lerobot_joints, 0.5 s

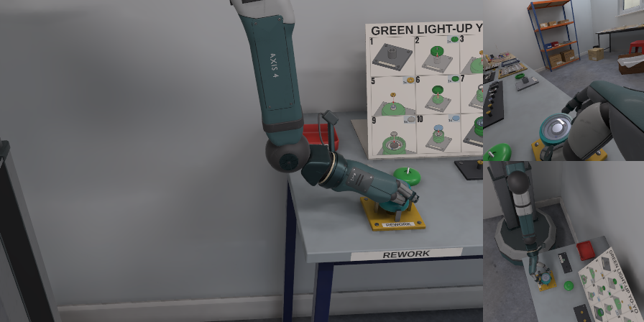R joints 11 105 66 -53 66, 671 -78 61, 68 43 -59, 54 -84 1, 40, tips 16 9 124, 15 84 125, 6 44 74. Torso joints 938. Camera 263 -808 627, 14 83 -53, 98 -17 -2
{"j1.pos": 10.7, "j2.pos": 105.2, "j3.pos": 65.9, "j4.pos": -53.1, "j5.pos": 65.9, "grip.pos": 42, "thumb_x.pos": 15.7, "thumb_y.pos": 8.9, "thumb_z.pos": 124.2, "index_x.pos": 14.8, "index_y.pos": 84.2, "index_z.pos": 125.4, "middle_x.pos": 6.2, "middle_y.pos": 43.6, "middle_z.pos": 73.8, "t1.pos": 937.9}

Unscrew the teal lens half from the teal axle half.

{"j1.pos": 10.6, "j2.pos": 103.9, "j3.pos": 66.8, "j4.pos": -50.5, "j5.pos": 64.0, "grip.pos": 35, "thumb_x.pos": 14.9, "thumb_y.pos": 12.1, "thumb_z.pos": 124.2, "index_x.pos": 14.8, "index_y.pos": 77.0, "index_z.pos": 125.5, "middle_x.pos": 6.2, "middle_y.pos": 43.3, "middle_z.pos": 73.6, "t1.pos": 937.8}
